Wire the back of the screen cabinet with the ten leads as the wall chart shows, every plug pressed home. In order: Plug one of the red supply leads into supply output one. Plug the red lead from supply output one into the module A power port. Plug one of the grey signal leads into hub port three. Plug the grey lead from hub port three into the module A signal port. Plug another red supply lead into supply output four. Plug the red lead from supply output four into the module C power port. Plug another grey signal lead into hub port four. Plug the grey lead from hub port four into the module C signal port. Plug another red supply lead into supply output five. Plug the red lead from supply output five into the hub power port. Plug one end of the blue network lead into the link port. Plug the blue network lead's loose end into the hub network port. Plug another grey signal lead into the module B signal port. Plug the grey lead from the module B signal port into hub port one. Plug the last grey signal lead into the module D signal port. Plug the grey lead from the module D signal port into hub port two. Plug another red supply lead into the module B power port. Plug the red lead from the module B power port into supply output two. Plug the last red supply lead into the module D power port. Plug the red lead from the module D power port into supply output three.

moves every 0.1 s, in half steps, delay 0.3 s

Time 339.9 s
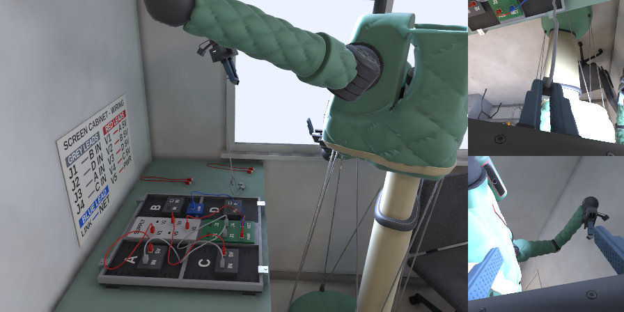C524 R601618613460414469421515560110e746635623 L504564565537590478552500586011e470496454

hold
L503498501
hold
hold
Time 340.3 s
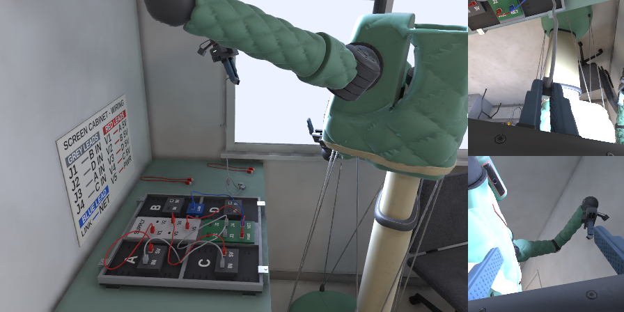C524 R601618613460414469421514560110e746635623 L505564565537590478552500586011e470496454

hold
hold
hold
hold
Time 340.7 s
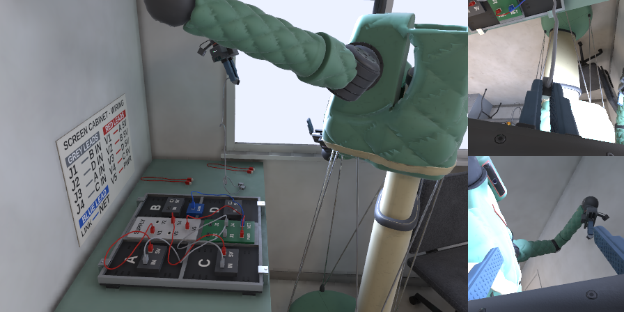C524 R601618613460414469421514560110e746635623 L505564565537590478552500586011e470496454

hold
hold
hold
hold
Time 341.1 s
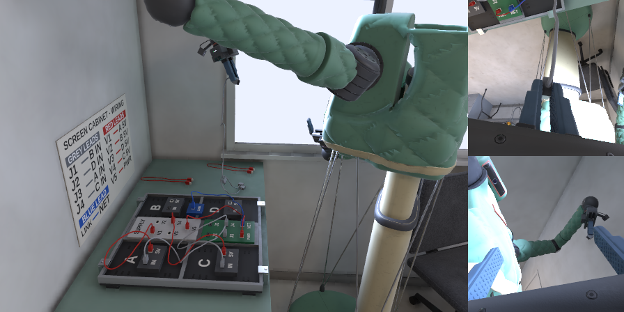C524 R601618613460414469421514560110e746635623 L505564565537590478552500586011e470496454

hold
hold
hold
hold
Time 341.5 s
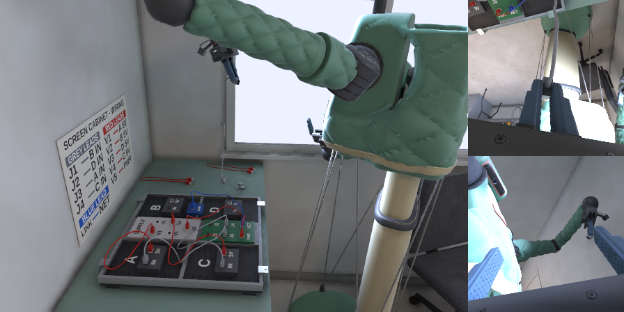C524 R601618613460414469421514560110e746635623 L505564565537590478552500586011e470496454

L493508511
L481520524
L469530534e482510540
L464532538e484506544
L463536540e482510546
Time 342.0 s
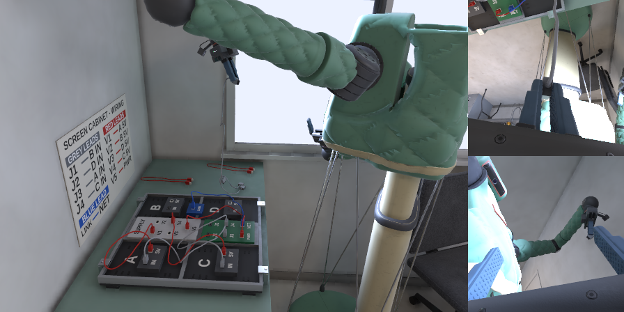C524 R601618613460414469421514560110e746635623 L504565566537590478552500586011e470496455

L463540538e481518549
L466542535e481520543
L467544533e482522545
L466546531501500502500e483524542
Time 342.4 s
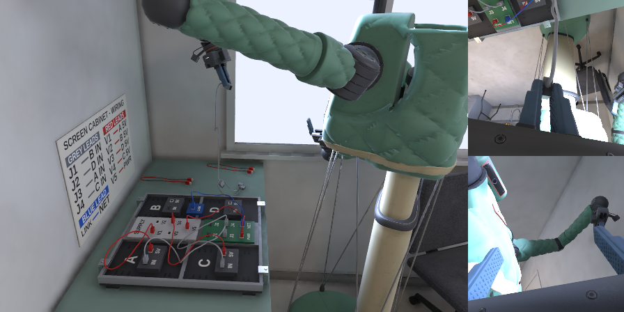C524 R601618614460414469421515560110e746635623 L498571573538590478552500586011e466498463

L469548528e484526539
L472544523e485526537
L477534519e488520527
L489520510e492512520
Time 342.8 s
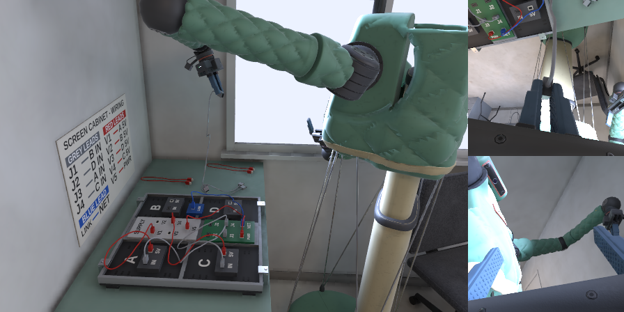C524 R601618613460414469421514560110e746635623 L489581581538590477552500586011e463502471

hold
hold
hold
hold
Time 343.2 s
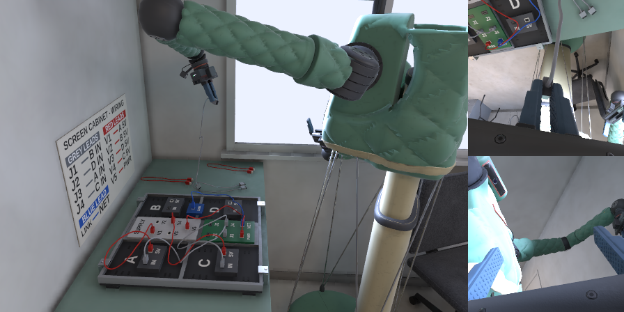C524 R601618614460414469421515560110e746635623 L484589585537590477552500586011e461506476

hold
L500498500
L498498501
hold
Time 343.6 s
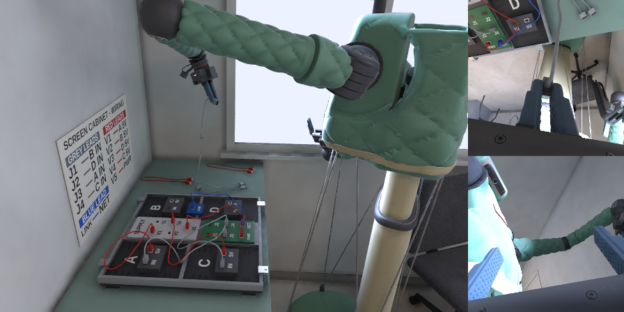C524 R602618613460414469421514560110e746635623 L484589585537590478552500586011e461505476

hold
hold
L500510513
L496524531
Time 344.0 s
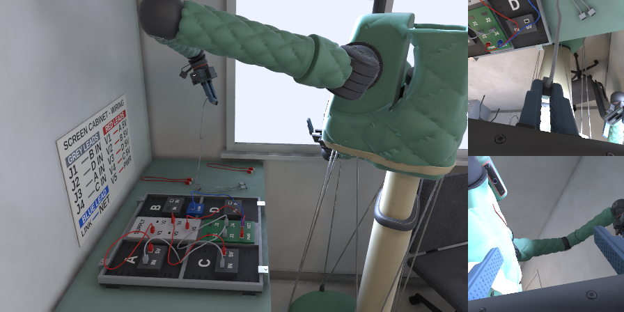C524 R601618614460414469421515560110e746635623 L483589585537590478552500586011e461506476

L494536544
L494538549
L496534548e490518563
L498532549e492514562
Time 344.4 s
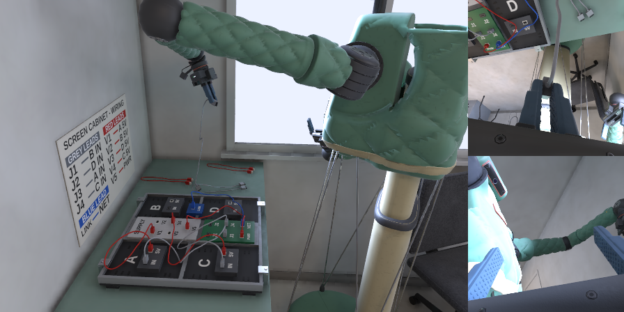C524 R602617613460414469422514560110e746635623 L483592588537590478552500586011e460507479

L501530551e493518564
L500530549e493524564
L499528547e494520557
L497526541
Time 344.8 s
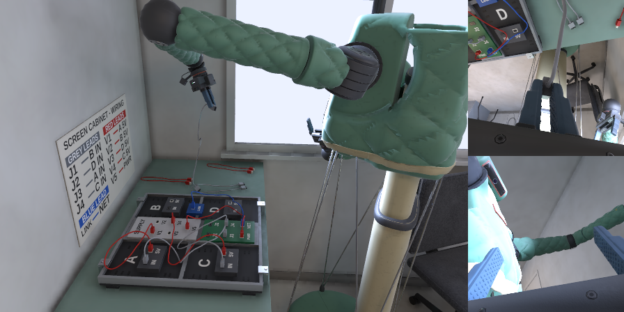C524 R601618614460414469421515560110e746635623 L481599598537590477552500586011e458510491

L500516525
hold
hold
hold
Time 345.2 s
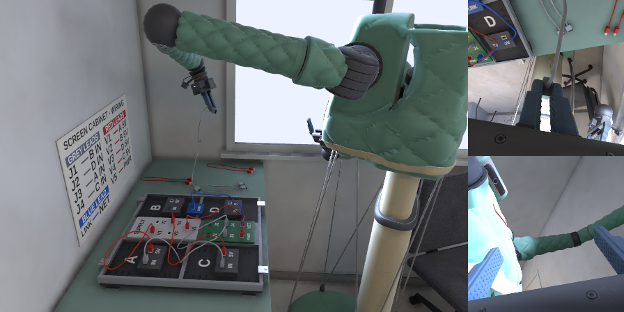C524 R602618614460414469421514560110e746635623 L481605607537590477552500586011e457514502

L501496496
hold
L499498496
hold
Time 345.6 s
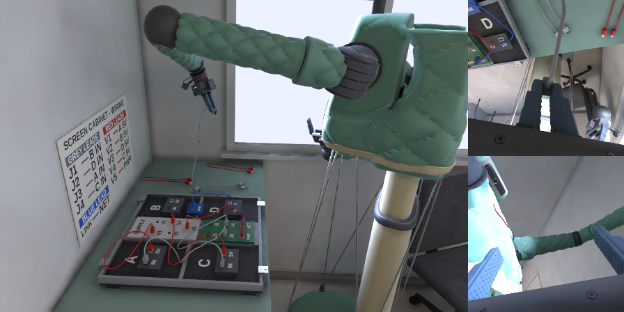C524 R602618614460414469421514560110e746635623 L481607610537590478552500586011e456514503

hold
hold
L489510498
L477526500
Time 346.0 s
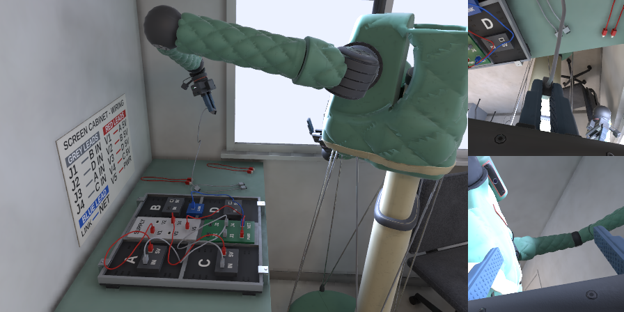C524 R601618614460414469421514560110e746635623 L481607609537590478552500586011e456514503

L467538503
L464540506
L466538506e496524520
L469534502
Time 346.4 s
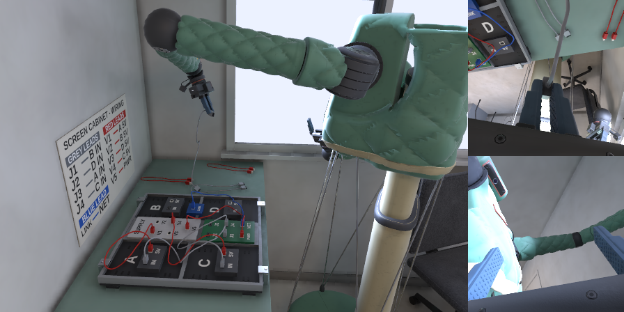C524 R602618614460414469421514560110e746635623 L478610610537590477552500586011e456516503

L483520500
hold
hold
hold
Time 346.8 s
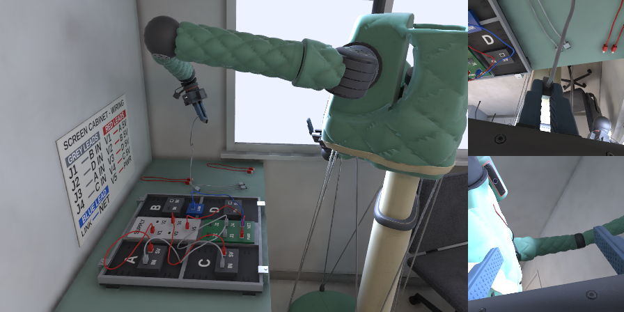C524 R601618614460414469421515560110e746635623 L470618611537590477552500586011e455521506

hold
hold
L502498499
L502498499
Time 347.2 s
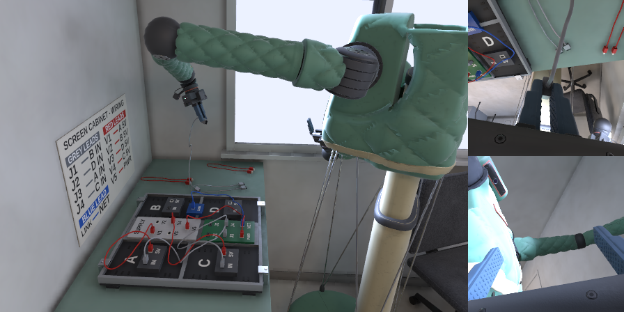C524 R602618614460414469421514560110e746635623 L470619611537590478552500586011e455522506

hold
hold
hold
L509486482
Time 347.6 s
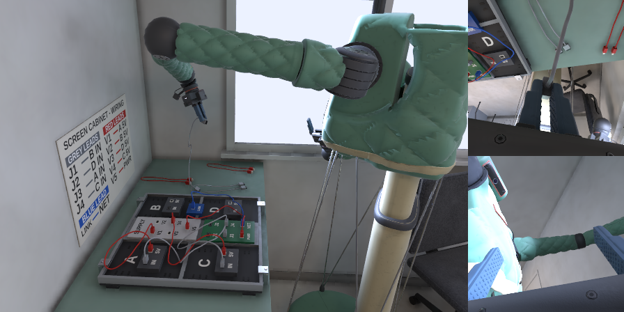C524 R601618614460414469421515560110e746635623 L470619611537590478552500586011e455522506

L514476468
L520468453
L522464448
L523462445e505478454
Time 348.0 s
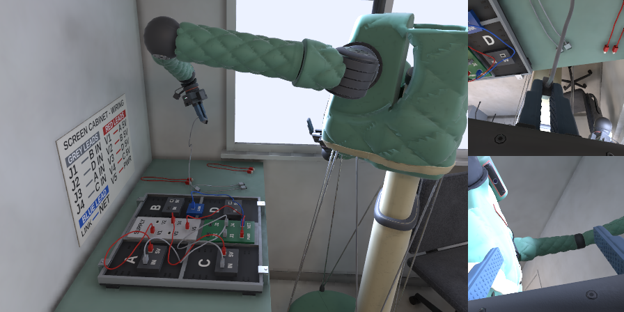C524 R601618614460414469421515560110e746635623 L471617610537590478552500586011e455521505

L523462445
L524462447
L525458449
L523454452
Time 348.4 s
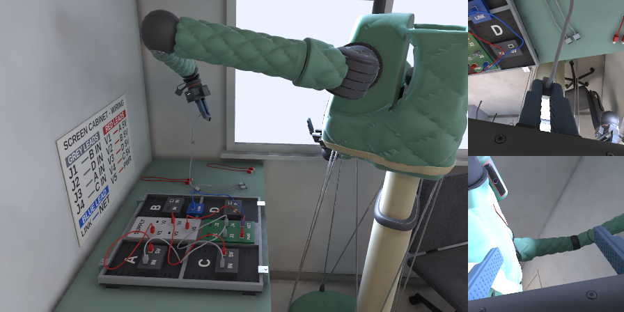C524 R602618614460414469421514560110e746635623 L476611599537590478552500586011e456517495

L521450457e510476456
L520446461e511472460
L520442466e512474466
L519440470e511478471
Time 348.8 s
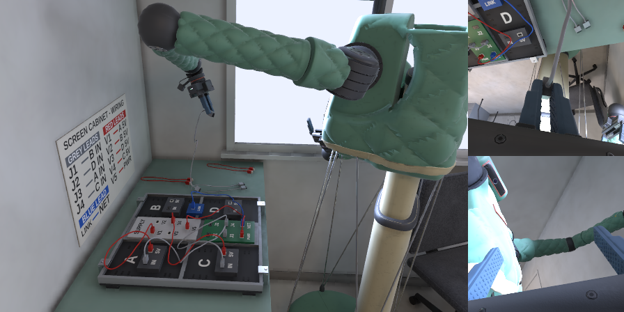C524 R601618614460414469421514560110e746635623 L480604591537590478552500586011e458513483

L517438475e512476473
L514436480e512476479
L510432486e511476483
L507432491e511476488
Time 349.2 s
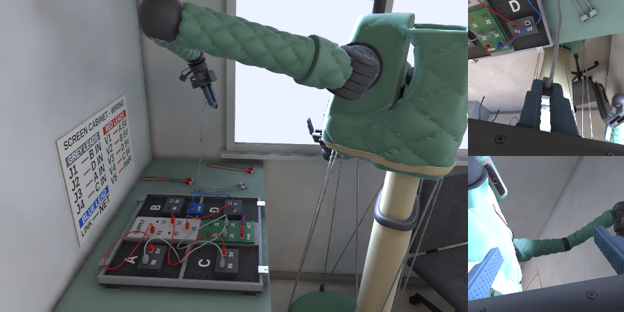C524 R601618613460414469421514560110e746635623 L484591583537590478552500586011e461507475

L504430494e510474492
L503438497e509478495
L502446499e506482500
L504470501e503490503
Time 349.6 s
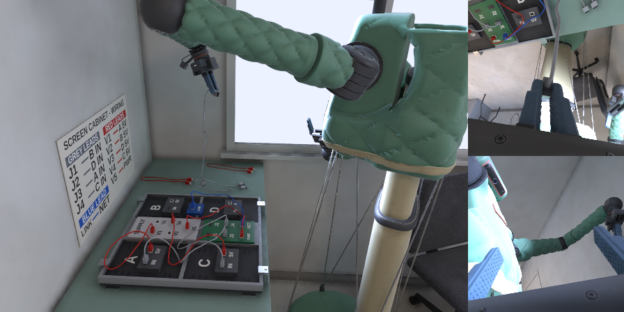C524 R601618613460414469421514560110e746635623 L485579580537590478552500586011e463501470

hold
L502496499
hold
hold
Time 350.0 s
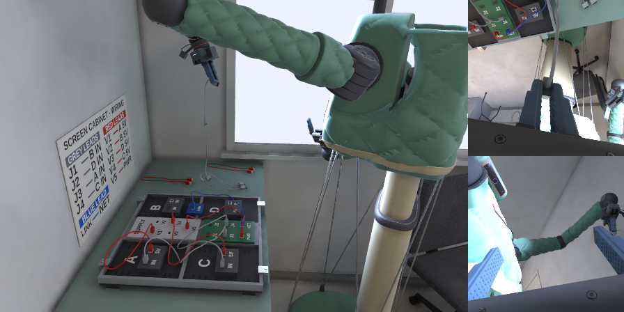C524 R601618613460414469421514560110e746635623 L485569580537590478552500586011e465497468

hold
L504498499
hold
hold
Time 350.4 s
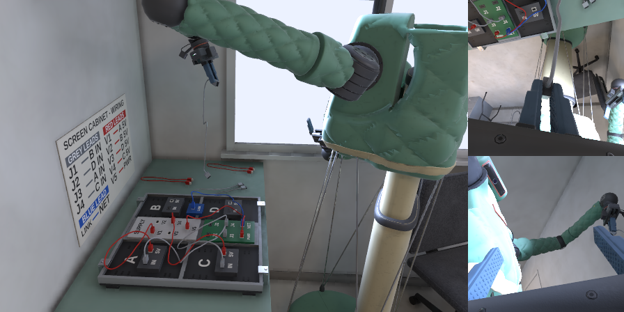C524 R601618614460414469421514560110e746635623 L485569580537590478552500586011e465497468

hold
hold
hold
hold
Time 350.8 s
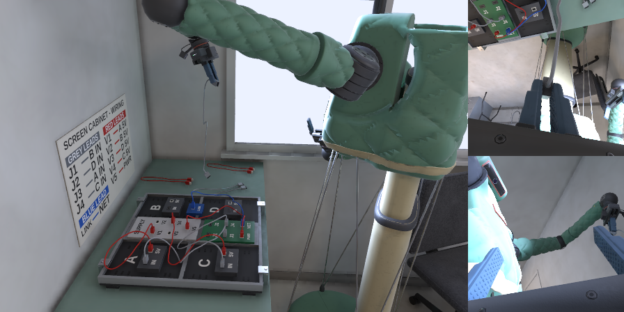C524 R601618613460414469421514560110e746635623 L485569580537590478552500586011e465497468

hold
hold
hold
hold
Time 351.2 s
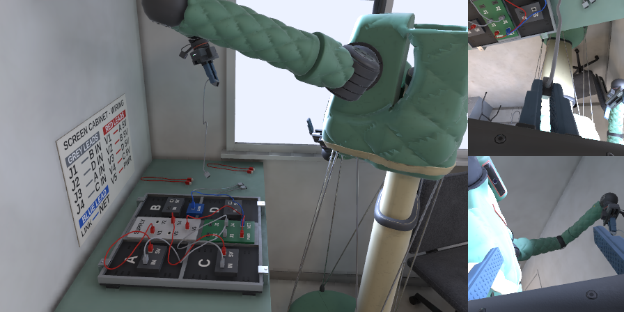C524 R601618614460414469421514560110e746635623 L485569580537590478552500586011e465497468

hold
L501500504501502502500
L501502508503504503500
L500506519504504505500
L497508528505504507500
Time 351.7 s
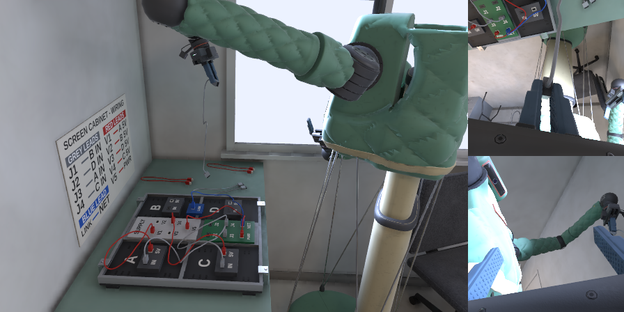C524 R601618613460414469421514560110e746635623 L485569580537590478552500586011e465497468

L495512540505506507500
L494514549505508509500
L495518559506510511500e490498563
L495520565508510510500e491496567
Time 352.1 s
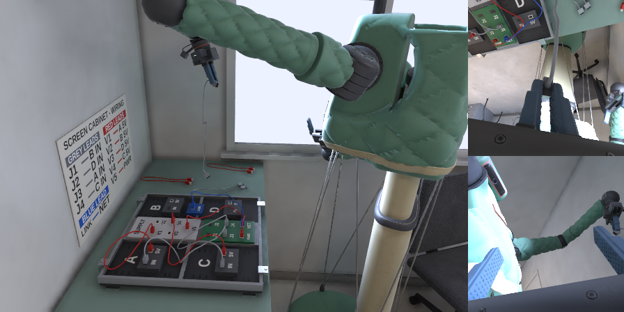C524 R601618613460414469421514560110e746635623 L484571585533592479554500584011e464497472

L493520566508510512500e491500567
L492520568510512511500e491506567
L490520569510512511500e493508566
L489522565510512511500e495510563
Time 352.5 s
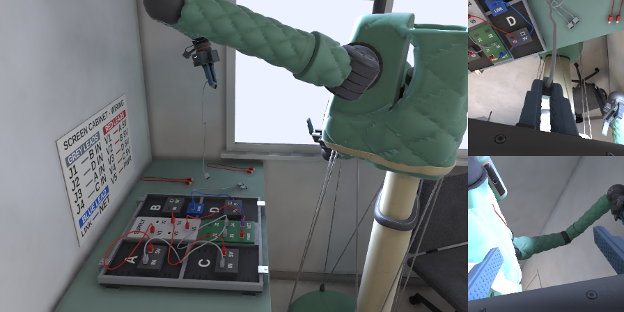C524 R601618614460414469421514560110e746635623 L482575597526595481560500580011e463497483

L491520565510510511500e496510561
L491518565510510511500e496512561
L493518558510510509500e498510556
L492516551509508507500
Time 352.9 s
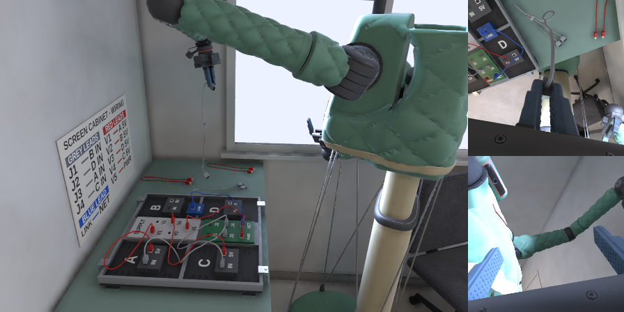C524 R601618614460414469421515560110e746635623 L480580612517597485567500575011e461497496

L495512540506506506500
L494508532506506506500
L498506518506506504500
L496502508506504504500
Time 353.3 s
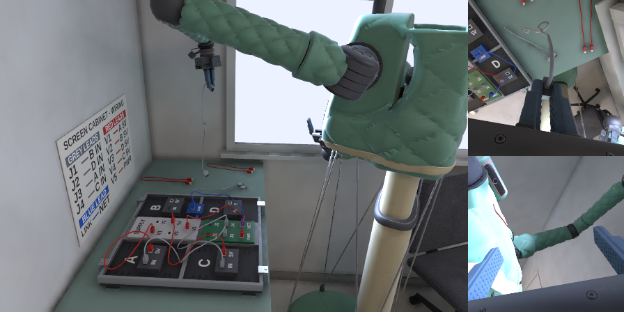C524 R602618614460414469421515560110e746635623 L478584624510599490571500570011e461499506

L498500501
hold
hold
hold
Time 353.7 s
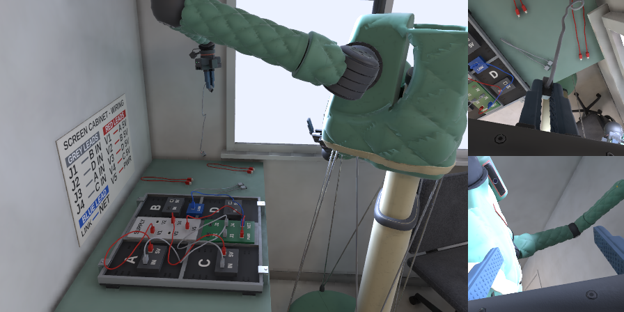C524 R602618614460414469421514560110e746635623 L477586628507600493573500568011e461500510

hold
L501520497
L501544496
L500568487e489538510
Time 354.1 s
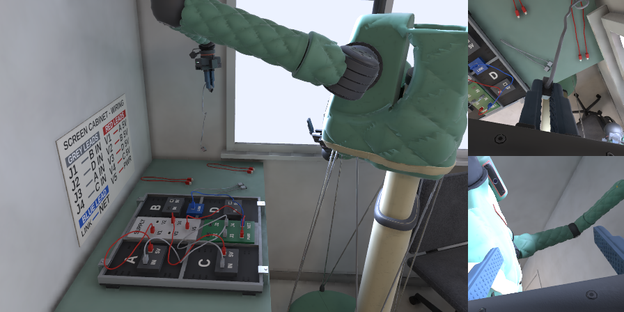C524 R602618614460414469421514560110e746635623 L477586628507600493573500568011e461500510

L495578479e488540502
L491584463e487542486
L488586447500496500500e486542473
L486566448503478503500
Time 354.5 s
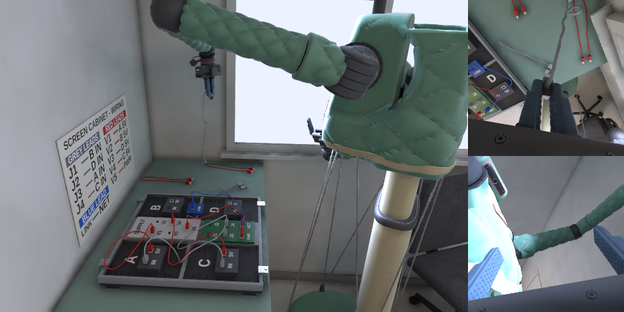C524 R602618614460414469421515560110e746635623 L477596627507599493573500568011e460504511

L487550456505456507500
L485536463505438509500
L486530465505430509500e498502471
L484526465506428511500e501494472
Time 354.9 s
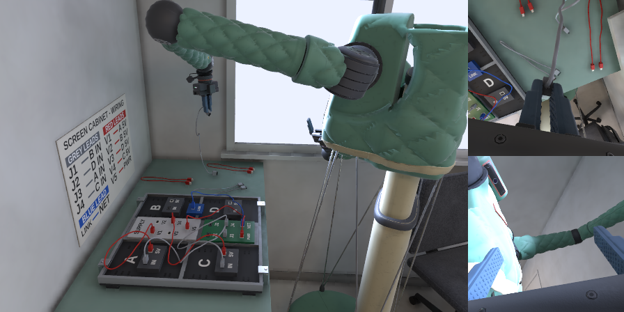C524 R601618614460414469421514560110e746635623 L474612618506600494566500575011e457511506

L483526464504428511500
L484528461502428512500
L482528462500426511500
L484528461498426511500e500498500
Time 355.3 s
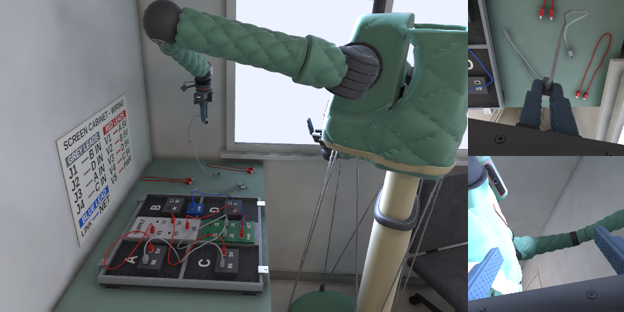C524 R602618614460414469421514560110e746635623 L471619612501600500523500597011e457511499

L484526459498426511500e501496502
L484526461496428512500e495520493
L486526458495428510500e491546486
L485526457493428509500
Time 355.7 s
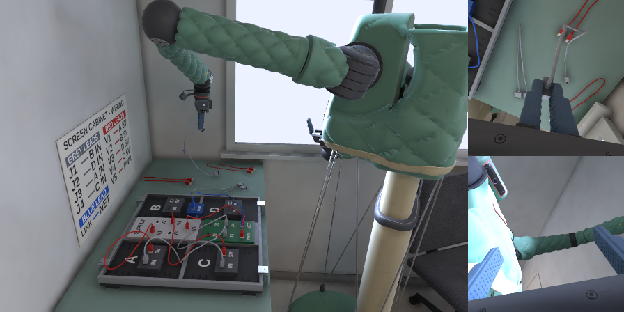C524 R601618614460414469421514560110e746635623 L467625604493600497472501596011e457511495

L485524457493428509500
L487526458492428507500
L489526457491428505500
L489524455489428504500e493546486
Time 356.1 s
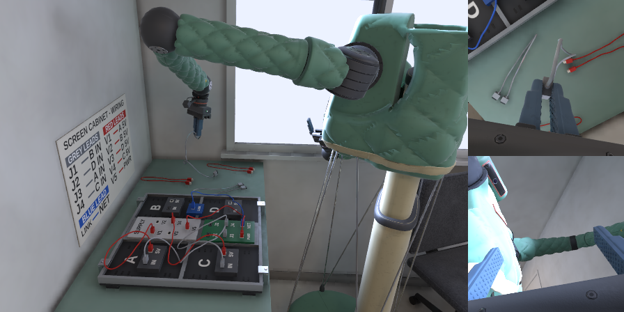C524 R601618614460414469421514560110e746635623 L464630597490599490433500574011e456515492

L489522455489428504500e493550479
L489522455488428502500
L489520457488428502500
L492522458489428500500
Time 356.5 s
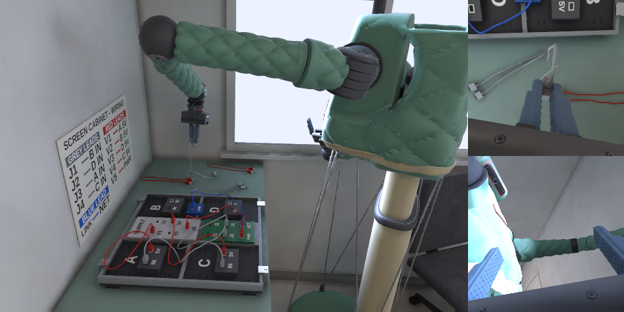C524 R602618614460414469421514560110e746635623 L461637587495597478403501525011e455520490

L492520458489428498500
L492520458490428497500e500520477
L493520460490428495500
L491516461492428494500
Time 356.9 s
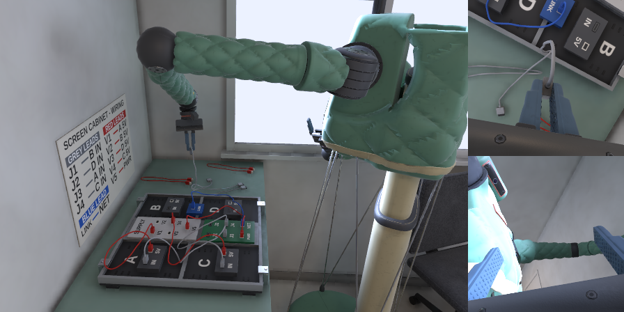C524 R601618614460414469421514560110e746635623 L459641580506596471402500480011e455527485

L493518460491428493500
L493516462493428492500
L493518462494426489500e509524446
L489514463497426491500
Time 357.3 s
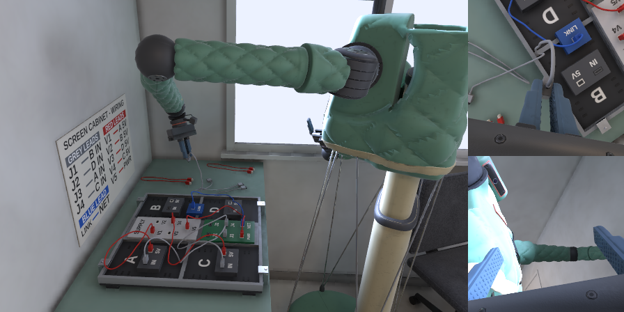C524 R601618614460414469421514560110e746635623 L456646571527593473429500429011e455531478

L490514465497430491500
L489516463499428490500
L488514466500428489500
L486512467500428489500e525522426
